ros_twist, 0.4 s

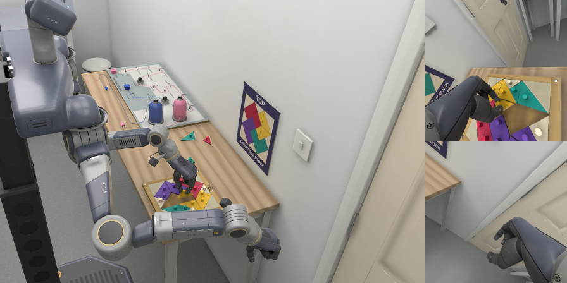R 476 -559 143, 0 0 -100, 100 0 0, 18, tips 15 24 125, 15 70 126, 7 43 74, -10 40 66, -22 39 60. L 422 -136 60, -1 0 -100, -71 71 0, 1, tips 15 -35 124, 16 -58 125, 7 -44 67, -10 -41 59, -21 -40 54. Base. Camera -54 -1153 1094, 40 71 -58, 89 -44 8

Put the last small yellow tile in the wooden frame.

right_twist: {linear: {x: 0.000, y: 0.000, z: 0.000}, angular: {x: 0.00, y: 0.00, z: 0.00}}
right_gripper: {position: 0.018}
right_thumb: {thumb_x: 0.000, thumb_y: 0.000, thumb_z: 0.000}
right_index: {index_x: 0.000, index_y: 0.000, index_z: 0.000}
right_middle: {middle_x: 0.000, middle_y: 0.000, middle_z: 0.000}
right_ring: {ring_x: 0.000, ring_y: 0.000, ring_z: 0.000}
right_little: {little_x: 0.000, little_y: 0.000, little_z: 0.000}
left_twist: {linear: {x: 0.003, y: 0.004, z: -0.044}, angular: {x: 0.03, y: -0.04, z: 0.00}}
left_gripper: {position: 0.000}
left_thumb: {thumb_x: 0.000, thumb_y: 0.000, thumb_z: 0.000}
left_index: {index_x: 0.000, index_y: 0.000, index_z: 0.000}
left_middle: {middle_x: 0.000, middle_y: 0.000, middle_z: 0.000}
left_ring: {ring_x: 0.000, ring_y: 0.000, ring_z: 0.000}
left_little: {little_x: 0.000, little_y: 0.000, little_z: 0.000}
cmd_vel: {linear: {x: 0.000, y: 0.000}, angular: {z: 0.000}}
